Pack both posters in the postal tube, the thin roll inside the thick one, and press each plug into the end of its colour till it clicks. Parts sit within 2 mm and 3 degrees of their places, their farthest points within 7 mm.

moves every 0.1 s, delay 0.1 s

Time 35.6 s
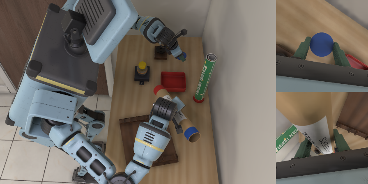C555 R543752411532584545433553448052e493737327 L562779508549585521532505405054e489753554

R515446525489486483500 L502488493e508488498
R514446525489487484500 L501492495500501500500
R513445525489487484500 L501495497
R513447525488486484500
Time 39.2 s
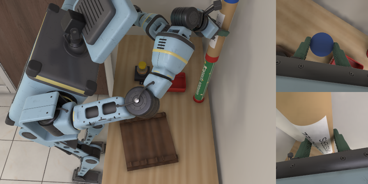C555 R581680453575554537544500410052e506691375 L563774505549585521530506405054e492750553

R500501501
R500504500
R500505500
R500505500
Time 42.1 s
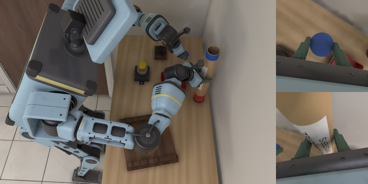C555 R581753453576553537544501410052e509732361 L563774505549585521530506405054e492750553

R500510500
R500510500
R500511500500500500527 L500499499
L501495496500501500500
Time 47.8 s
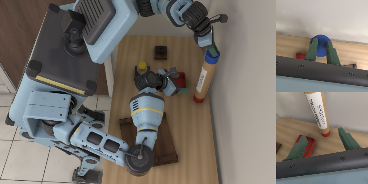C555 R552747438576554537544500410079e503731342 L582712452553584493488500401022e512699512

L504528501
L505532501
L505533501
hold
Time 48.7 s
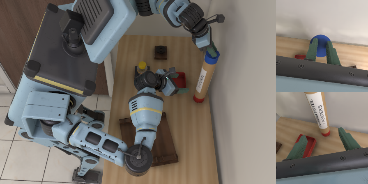C555 R551747438576553537544500410079e503731342 L581713452557582492488499401022e512700514

L502498500
L497485500501500503540
L481476502500500501540
L464478504500500500540
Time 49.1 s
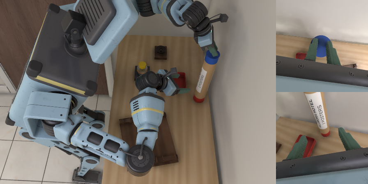C555 R552747438576554537544501410079e503731342 L582711452553585494488500401027e512698512

L458487506500500500538
L460495506
L469499504e494494517
L479500502e493488512
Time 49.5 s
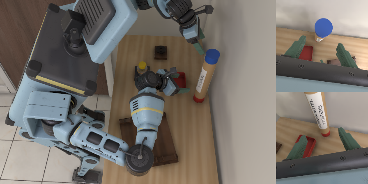C555 R552747438576553537544500410079e503731342 L565704454553584493488500401080e509695520

L489501501e495491507
hold
L500501500
hold
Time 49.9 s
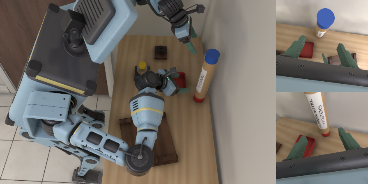C555 R552747438576554537544500410079e503731342 L559704455553585493488500401080e507692524

hold
hold
L500500499
hold
hold
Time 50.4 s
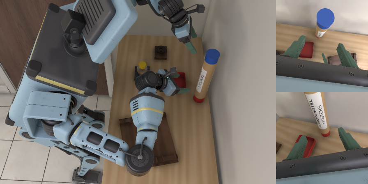C555 R552747438576554537544500410079e503731342 L560704455553585493488500401080e507692523

hold
hold
hold
hold
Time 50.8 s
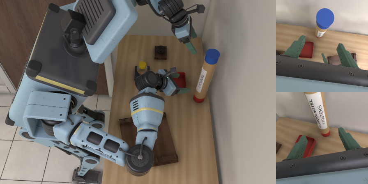C555 R552747438576554537544500410079e503731342 L560704454553585493488500401080e507692523

hold
hold
hold
hold
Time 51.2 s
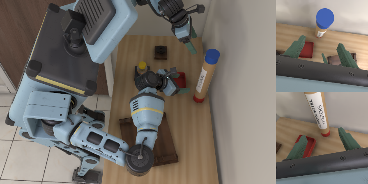C555 R552747438576554537544500410079e503731342 L560704454553585493488500401080e507692523

done
